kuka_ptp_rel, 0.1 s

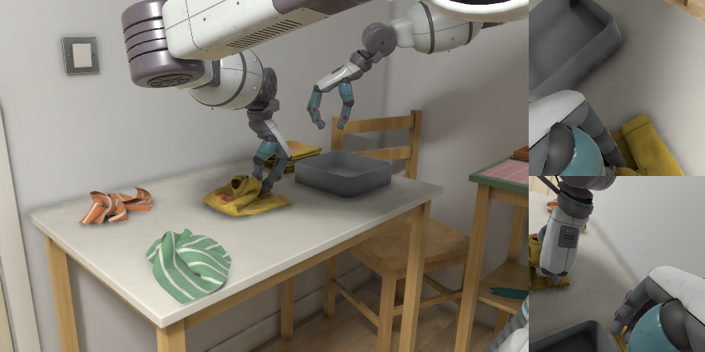R joints 79 82 -82 118 69 -39 13, 583 -382 175, 0 0 -100, 88 47 0, 32, tips 21 32 153, 30 84 155, 6 84 155. L joints 88 10 -97 81 78 -70 -34, 628 -129 47, 14 46 -88, 23 85 48, 0, tips 14 -55 150, 26 -67 154, 5 -69 154. Torso joints 526. Camera -117 753 439, 61 -73 -30, -77 -64 0

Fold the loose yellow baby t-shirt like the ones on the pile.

R: GRIP(32.6)
L: PTP_REL {A1 -0.38, A2 0.38, A3 0.56, A4 0.01, A5 0.55, A6 0.59, A7 -0.67}
L: SET_thumb({thumb_x -1.4, thumb_y 15.5, thumb_z 5.5})
L: SET_index({index_x 0.4, index_y -11.5, index_z 3.6})
L: SET_middle({middle_x -0.3, middle_y -6.0, middle_z 2.0})
